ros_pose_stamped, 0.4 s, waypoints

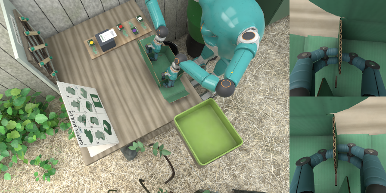R 531 -112 20, 46 -1 -89, -3 -100 -1, 0, tips 0 -10 129, 12 6 129, -12 5 130. L 544 119 24, 47 -1 -88, -3 -100 0, 0, tips 0 10 129, 12 -6 129, -12 -5 130. Base. Camera 817 658 1254, -9 -39 -92, -89 45 -11
right_pose: {position: {x: 0.5311, y: -0.1125, z: 0.0204}, orientation: {x: 0.972, y: -0.014, z: 0.234, w: 0.001}}
right_gripper: {position: 0.0000}
right_thumb: {thumb_x: 0.0000, thumb_y: -0.0103, thumb_z: 0.1289}
right_index: {index_x: 0.0115, index_y: 0.0056, index_z: 0.1293}
right_middle: {middle_x: -0.0115, middle_y: 0.0054, middle_z: 0.1304}
left_pose: {position: {x: 0.5438, y: 0.1186, z: 0.0239}, orientation: {x: 0.970, y: -0.015, z: 0.241, w: 0.003}}
left_gripper: {position: 0.0000}
left_thumb: {thumb_x: 0.0000, thumb_y: 0.0103, thumb_z: 0.1288}
left_index: {index_x: 0.0115, index_y: -0.0059, index_z: 0.1294}
left_middle: {middle_x: -0.0115, middle_y: -0.0053, middle_z: 0.1302}
base: {forward: 0.0000, left: 0.0000, turn_left: 0.000}

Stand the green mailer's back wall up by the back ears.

right_pose: {position: {x: 0.5304, y: -0.1133, z: 0.0142}, orientation: {x: 0.973, y: -0.013, z: 0.231, w: 0.004}}
right_thumb: {thumb_x: 0.0000, thumb_y: 0.0028, thumb_z: 0.1209}
right_index: {index_x: 0.0115, index_y: -0.0054, index_z: 0.1233}
right_middle: {middle_x: -0.0115, middle_y: -0.0066, middle_z: 0.1223}
left_pose: {position: {x: 0.5437, y: 0.1186, z: 0.0178}, orientation: {x: 0.971, y: -0.016, z: 0.237, w: 0.000}}
left_thumb: {thumb_x: 0.0000, thumb_y: 0.0114, thumb_z: 0.1289}
left_index: {index_x: 0.0115, index_y: -0.0070, index_z: 0.1295}
left_middle: {middle_x: -0.0115, middle_y: -0.0064, middle_z: 0.1302}
base: {forward: -0.0001, left: 0.0001, turn_left: 0.000}
